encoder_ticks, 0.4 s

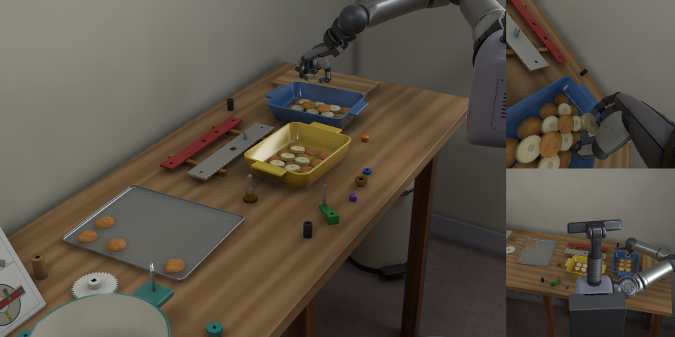R joints 127 69 49 114 -115 -60 65, 514 -261 92, 0 0 -100, 97 -22 0, 18, tips 13 18 90, 14 59 92, 6 36 60, -8 34 53. Torso joints 747. Base. Camera 131 1431 822, 27 -83 -49, -95 -30 -3
3489,2834,2609,3350,739,1363,2787,18,13,18,90,14,59,92,6,36,60,-8,34,53,747,0,0,2048

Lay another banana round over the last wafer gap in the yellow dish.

3474,2729,2634,3439,764,1438,2762,16,13,18,90,14,57,91,6,36,60,-8,34,54,747,0,0,2048
